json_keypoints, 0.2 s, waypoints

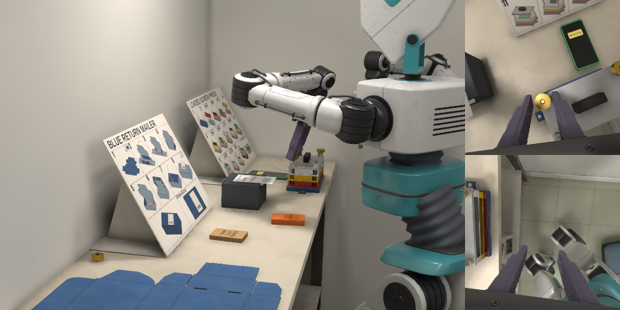R 291 -110 148, 0 0 -100, -82 -58 0, 54. L 438 81 114, 30 14 -94, 42 -91 0, 35. Base. Camera -1026 1425 561, 78 -59 -22, -60 -80 1
{"right": {"points": [290.7, -110.1, 268.3, 320.7, -88.8, 148.2, 260.3, -131.7, 148.4]}, "left": {"points": [402.0, 64.4, 227.7, 449.7, 56.2, 114.6, 426.4, 105.9, 114.4]}, "base": [0.0, 0.0, 0.000]}

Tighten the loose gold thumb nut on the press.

{"right": {"points": [291.0, -110.4, 268.2, 320.8, -88.4, 148.2, 260.3, -131.4, 148.2]}, "left": {"points": [419.2, 67.2, 230.3, 454.6, 59.4, 112.7, 420.7, 102.5, 112.4]}, "base": [0.0, 0.0, -0.001]}
